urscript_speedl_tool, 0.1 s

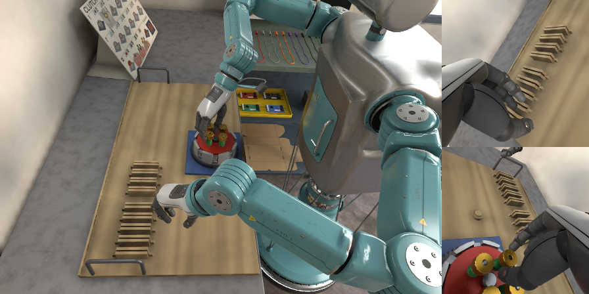R 15 587 620, -2 100 -4, -72 -4 -69, 16, tips 14 25 124, 17 68 126, 6 44 74. L -45 576 337, 0 100 -1, 91 0 -41, 25, tips 15 -27 124, 24 -67 125, 6 -67 125. Base. Camera 1552, 6 72 69, 100 -8 0

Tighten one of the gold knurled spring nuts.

speedl(in_tool([0.000, 0.000, 0.000, 0.00, 0.00, 0.00]), a=5) # right
rq_move(228) # right
set_thumb([-0.051, 0.029, 0.000]) # right
set_index([0.051, -0.038, 0.000]) # right
set_middle([0.000, 0.000, 0.000]) # right
speedl(in_tool([0.000, 0.000, 0.000, 0.00, 0.00, 0.00]), a=5) # left
rq_move(187) # left
set_thumb([0.000, 0.000, 0.000]) # left
set_index([0.000, 0.000, 0.000]) # left
set_middle([0.000, 0.000, 0.000]) # left
set_base([0.000, 0.000, 0.00])
